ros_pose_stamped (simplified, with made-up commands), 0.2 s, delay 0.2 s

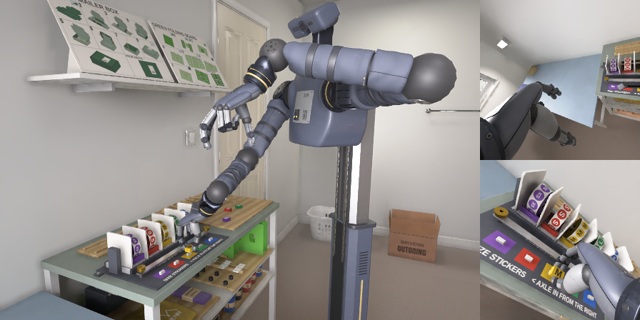R 538 20 37, 0 1 -100, 72 -69 -1, 16, tips 15 31 124, 23 62 125, 6 61 125, -10 43 56, -22 42 51. L 481 328 415, 0 0 -100, -100 0 0, 90, tips 15 6 124, 24 -99 125, 7 -99 125, -10 -40 66, -21 -39 60. Base. Camera 678 1040 492, -29 -94 -16, -95 30 0
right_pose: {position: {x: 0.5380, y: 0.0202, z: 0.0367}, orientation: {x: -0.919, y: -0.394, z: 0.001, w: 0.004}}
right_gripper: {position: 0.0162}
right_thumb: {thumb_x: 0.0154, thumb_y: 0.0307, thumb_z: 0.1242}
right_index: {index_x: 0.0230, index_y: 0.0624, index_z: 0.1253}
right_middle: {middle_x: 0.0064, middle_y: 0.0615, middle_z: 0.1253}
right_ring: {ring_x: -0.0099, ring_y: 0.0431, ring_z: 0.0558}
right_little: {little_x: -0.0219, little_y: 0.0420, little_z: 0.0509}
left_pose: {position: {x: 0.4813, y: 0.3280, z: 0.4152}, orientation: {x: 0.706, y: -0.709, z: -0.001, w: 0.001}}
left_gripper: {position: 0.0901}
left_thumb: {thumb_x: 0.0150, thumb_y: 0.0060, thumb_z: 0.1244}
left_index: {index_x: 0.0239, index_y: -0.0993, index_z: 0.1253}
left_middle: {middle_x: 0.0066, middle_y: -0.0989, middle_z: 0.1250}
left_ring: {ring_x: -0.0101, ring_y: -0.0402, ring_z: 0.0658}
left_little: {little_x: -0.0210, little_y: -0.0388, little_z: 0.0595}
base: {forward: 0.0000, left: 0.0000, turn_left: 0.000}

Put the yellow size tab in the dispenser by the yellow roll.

right_pose: {position: {x: 0.5399, y: 0.0199, z: 0.0357}, orientation: {x: -0.917, y: -0.398, z: 0.000, w: 0.001}}
right_gripper: {position: 0.0012}
right_thumb: {thumb_x: 0.0173, thumb_y: 0.0514, thumb_z: 0.1174}
right_index: {index_x: 0.0218, index_y: 0.0527, index_z: 0.1224}
right_middle: {middle_x: 0.0054, middle_y: 0.0508, middle_z: 0.1202}
right_ring: {ring_x: -0.0100, ring_y: 0.0434, ring_z: 0.0557}
right_little: {little_x: -0.0212, little_y: 0.0412, little_z: 0.0516}
left_pose: {position: {x: 0.4810, y: 0.3278, z: 0.4154}, orientation: {x: 0.706, y: -0.709, z: -0.001, w: 0.001}}
left_gripper: {position: 0.0900}
left_thumb: {thumb_x: 0.0151, thumb_y: 0.0059, thumb_z: 0.1244}
left_index: {index_x: 0.0238, index_y: -0.0991, index_z: 0.1253}
left_middle: {middle_x: 0.0066, middle_y: -0.0991, middle_z: 0.1250}
left_ring: {ring_x: -0.0101, ring_y: -0.0406, ring_z: 0.0653}
left_little: {little_x: -0.0214, little_y: -0.0390, little_z: 0.0594}
